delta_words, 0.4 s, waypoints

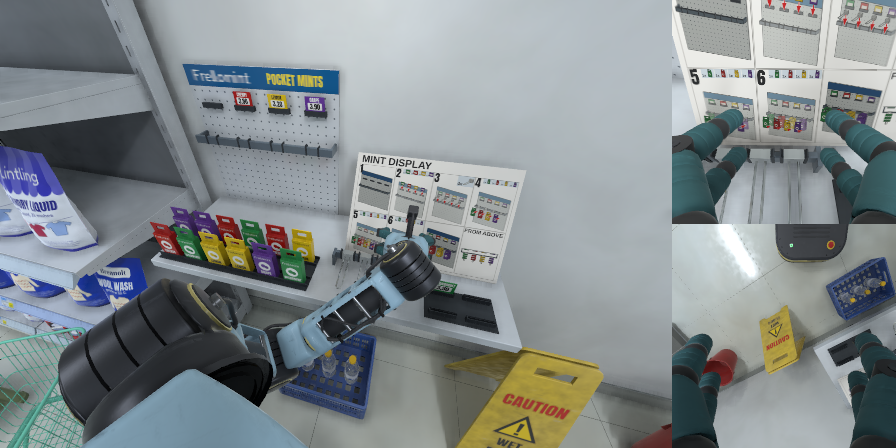R 348 170 22, 0 100 0, -70 0 71, 112, tips 19 -66 131, 19 66 131, -19 66 131, -19 -66 131. L 157 408 422, 22 52 82, 97 0 -25, 66, tips 18 41 131, 19 -41 131, -19 -41 131, -19 41 131. Base. Head 45 40. Camera 560, 0 64 77, 100 0 0

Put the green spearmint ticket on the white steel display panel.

R right 0 tipaway 0 L right 104 down 92 near 78 tipnear 8 tipleft 2 open 1t500501500i500499500m500500500r500500500 B500500500 E499500
